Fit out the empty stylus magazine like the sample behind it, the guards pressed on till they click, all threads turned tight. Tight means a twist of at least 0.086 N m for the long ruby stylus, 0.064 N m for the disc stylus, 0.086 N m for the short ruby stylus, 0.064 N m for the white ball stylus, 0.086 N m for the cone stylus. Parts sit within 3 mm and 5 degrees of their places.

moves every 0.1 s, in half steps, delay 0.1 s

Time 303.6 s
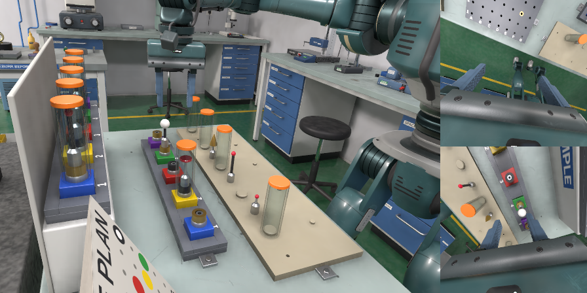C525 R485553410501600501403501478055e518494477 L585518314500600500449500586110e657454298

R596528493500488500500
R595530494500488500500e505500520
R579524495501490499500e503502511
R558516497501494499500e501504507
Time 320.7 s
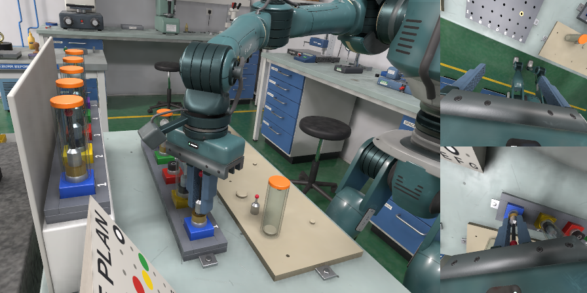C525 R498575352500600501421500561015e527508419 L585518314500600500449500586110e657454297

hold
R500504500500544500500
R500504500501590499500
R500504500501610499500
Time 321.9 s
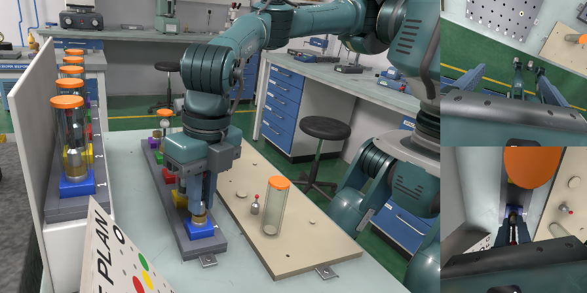C525 R498575351500600501586499552015e527508419 L585518314500600500449500586110e657454297

R500504500501614499500
R500504500501614499500
R500504500500614500500e499494499
R500504500500612500500
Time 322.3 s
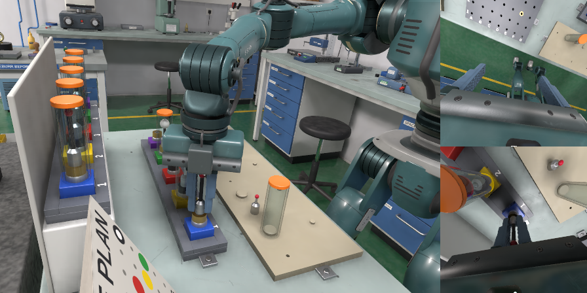C525 R498575351500600501596500472015e527508418 L585518314500600500449500586110e657454297

R499504501500612500500
R500504500501614499500
R500504500501614499500
R500504500501612501500
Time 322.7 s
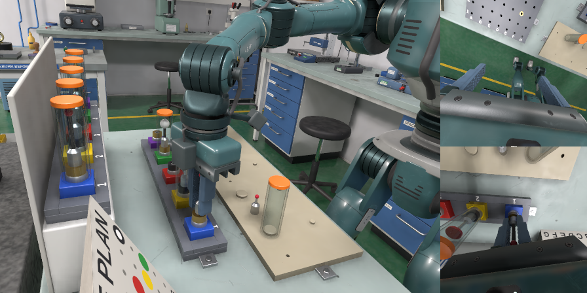C525 R498575351501600501545501411015e527507418 L585517314500600500449500586110e657454297

R500504500501612501500
R500504500500614500500
R500504500500614500500
R500504500501612499500
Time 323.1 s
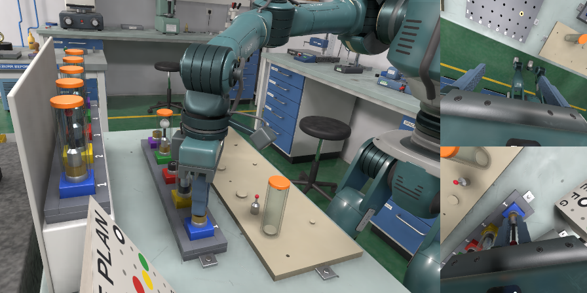C525 R498575351500600501465501406015e527507418 L585517314500600500449500586110e657454297

R500504500501612499500
R500504500500612500500
R500504500500612500500
R500504500500612500500
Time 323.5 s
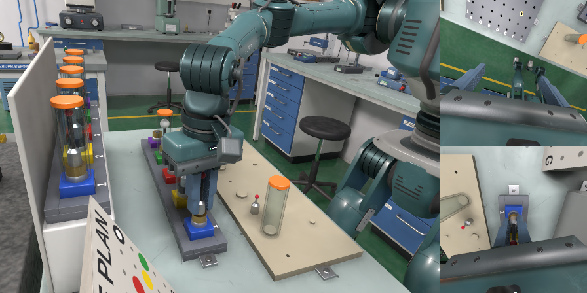C525 R498575352500600501408501460015e527507418 L585517314500600500449500586110e657454297

R500504500500606500500
R500504500500568500500
R500504500501528499500
hold
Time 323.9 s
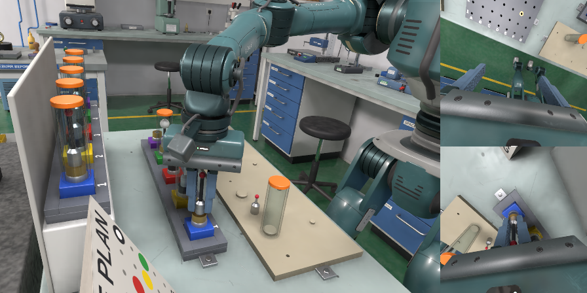C525 R498575352501600501400500510015e527507418 L585518314500600500449500586110e657454297

hold
R500504500500454500510
R500504500500408500500
R500502500499388499500
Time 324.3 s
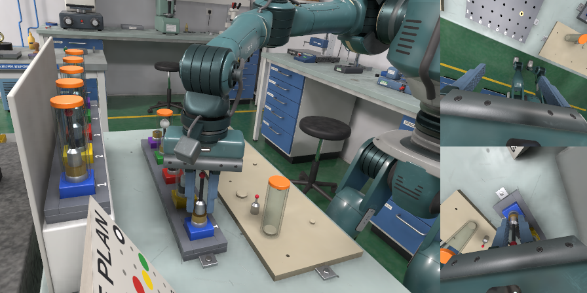C525 R498576351500600502402501479025e527507418 L585518314500600500449500586110e657454297

R500498500499386499500
R499498501500386500500
R500500500500388500500
R500500500500386500500
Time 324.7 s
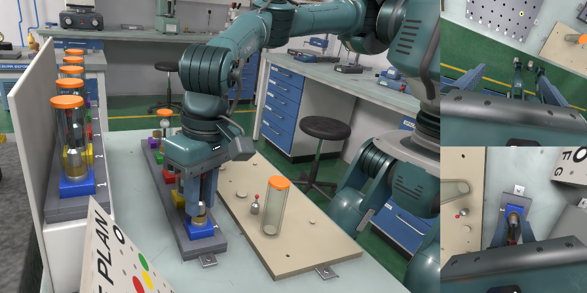C525 R498575352501600502450502414025e527508418 L585518314500600500449500586110e657454297

R500500500500386500500
R500500500499386499500
R500500500499388499500
R500500500499388501500
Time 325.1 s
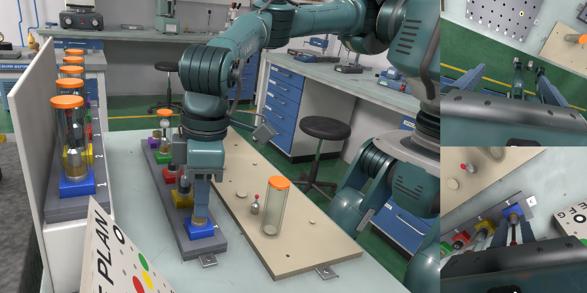C525 R498575352501600501530501405025e527508418 L585518314500600500449500586110e657454297

R500500500499386501500
R500500500500386500500
R500500500500386500500
R501500499500386500500
